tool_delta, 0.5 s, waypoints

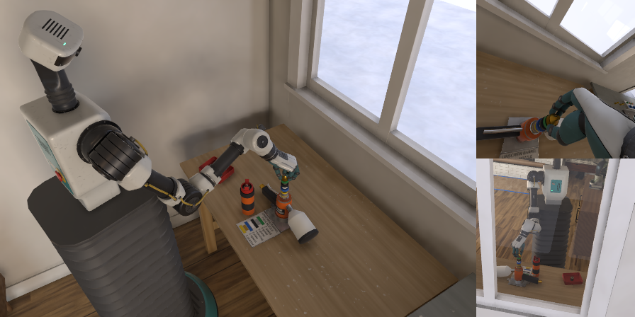R 126 974 987, -1 100 1, 100 0 1, 17, tips 15 31 124, 23 63 125, 6 63 125, -10 43 56, -22 42 51. Base. Camera 1213, -3 66 75, 100 5 0

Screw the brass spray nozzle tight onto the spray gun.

R500500500499499582484t502522492i498490497m500489495r500500500l500500500 B500500500
